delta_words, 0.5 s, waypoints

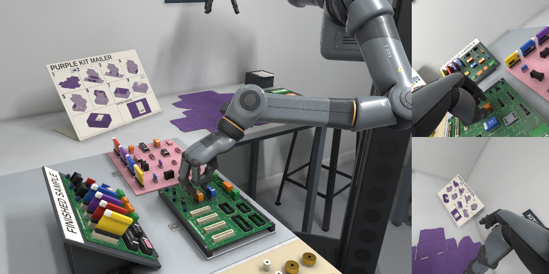R 63 103 1462, 0 100 0, -96 0 28, 96, tips 17 -13 122, 29 106 123, 6 107 125, -18 107 121. L -18 425 687, -7 100 -2, 88 7 47, 16, tips 17 -31 124, 25 -63 125, 6 -63 124, -13 -41 63. Base. Camera 1342, 0 41 91, 100 0 0

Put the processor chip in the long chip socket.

R right 0 L left 28 up 7 away 47 cw 14 open 37t500521500i501480500m500480500r500501504 B500500500
